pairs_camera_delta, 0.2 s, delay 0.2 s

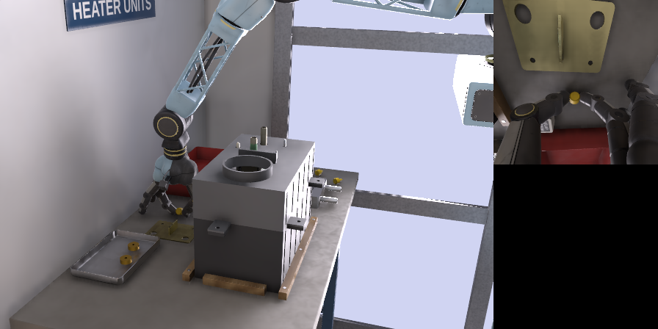R -190 123 1444, -2 85 53, -96 -17 23, 15, tips 0 -22 174, 30 96 176, 0 16 178, -30 95 176. Base. Camera 651, 2 -94 -35

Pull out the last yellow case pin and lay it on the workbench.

position x=+0 y=+2 z=+1 rotation rx=+0.1 ry=+0.0 rz=+0.1 grip=+3 thumb thumb_x=+0 thumb_y=-1 thumb_z=+0 index index_x=+0 index_y=-1 index_z=+0 middle middle_x=+0 middle_y=+1 middle_z=+0 ring ring_x=+0 ring_y=-1 ring_z=+0 | base forward=+0 left=+0 turn_left=+0.0
